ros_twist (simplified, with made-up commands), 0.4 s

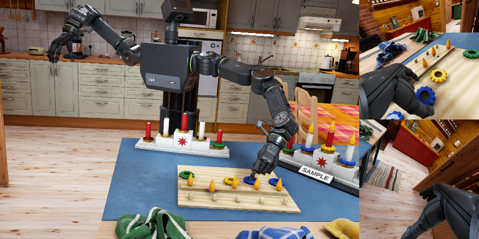R 493 -282 337, 0 0 -100, 100 0 0, 81, tips 13 -10 103, 18 89 104, 3 90 105, -11 90 102, -24 88 86. L 521 565 46, 5 -40 -92, -99 -12 0, 42, tips 13 -2 104, 12 -77 105, 5 -36 62, -8 -34 56, -18 -33 50. Base. Camera 1519 724 480, -88 -39 -26, -42 91 7

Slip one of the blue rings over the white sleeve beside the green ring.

right_twist: {linear: {x: 0.000, y: 0.000, z: 0.000}, angular: {x: 0.00, y: 0.00, z: 0.00}}
right_gripper: {position: 0.081}
right_thumb: {thumb_x: 0.000, thumb_y: 0.000, thumb_z: 0.000}
right_index: {index_x: 0.000, index_y: 0.000, index_z: 0.000}
right_middle: {middle_x: 0.000, middle_y: 0.000, middle_z: 0.000}
right_ring: {ring_x: 0.000, ring_y: 0.000, ring_z: 0.000}
right_little: {little_x: 0.000, little_y: 0.000, little_z: 0.000}
left_twist: {linear: {x: -0.002, y: -0.001, z: -0.050}, angular: {x: 0.00, y: 0.00, z: 0.00}}
left_gripper: {position: 0.043}
left_thumb: {thumb_x: 0.000, thumb_y: 0.000, thumb_z: 0.000}
left_index: {index_x: 0.000, index_y: 0.000, index_z: 0.000}
left_middle: {middle_x: 0.000, middle_y: 0.000, middle_z: 0.000}
left_ring: {ring_x: 0.000, ring_y: 0.000, ring_z: 0.000}
left_little: {little_x: 0.000, little_y: 0.000, little_z: 0.000}
cmd_vel: {linear: {x: 0.000, y: 0.000}, angular: {z: 0.000}}
